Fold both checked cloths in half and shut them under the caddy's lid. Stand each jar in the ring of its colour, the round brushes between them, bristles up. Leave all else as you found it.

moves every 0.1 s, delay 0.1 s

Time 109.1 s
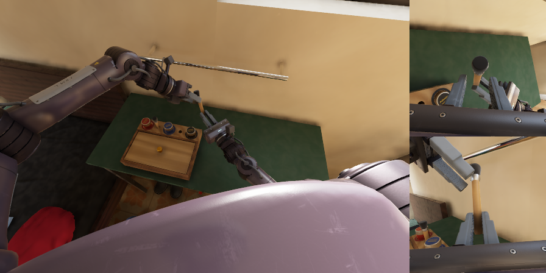C559 R499634356445491583584500555012e580619238 L493621361563574523575450455036e407563282

R500499499 L507508502
L503503499
L500501498
hold
hold
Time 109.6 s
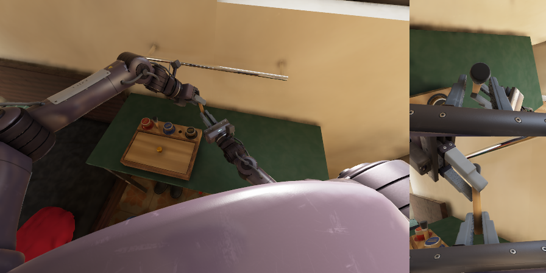C559 R499634356445491583584500555012e580619238 L497626362563574523575450455036e411565284

L500499499500500500464
hold
hold
hold
hold
hold
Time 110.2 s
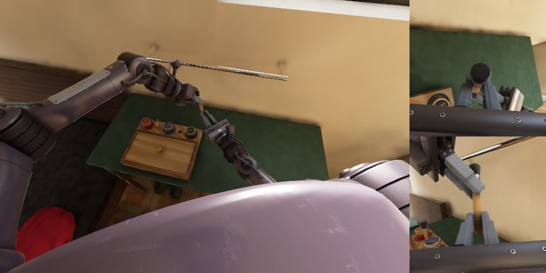C559 R499634356445491583584500555012e580619238 L497626362563574523575450456013e411565284

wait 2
R500499499501500500521
hold
L499499498
hold
R500499499500500500500
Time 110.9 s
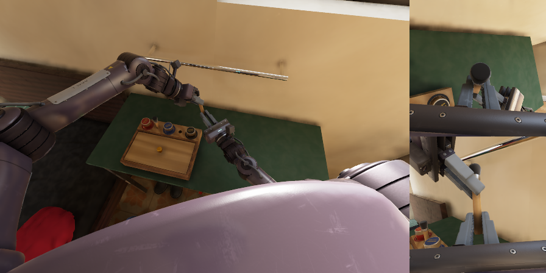C559 R499634356445491583584500555013e580619238 L497626362563574523575451455012e411565284

hold
hold
hold
R501500496
R505500490
R509501485
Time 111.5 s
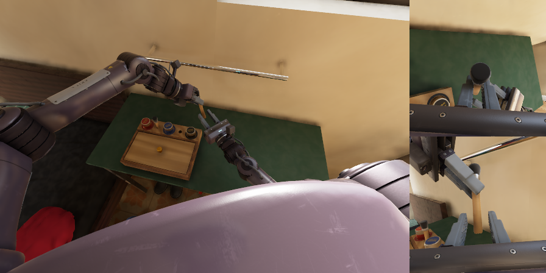C559 R500634355445491583584500555033e580619237 L497626362563574523575450456012e411564284

R512501480
R512501480 L496500498502498502500
R509501485 L488502496506495505500e487498494
R505500491 L481505494508492508500
L477507493509491509500
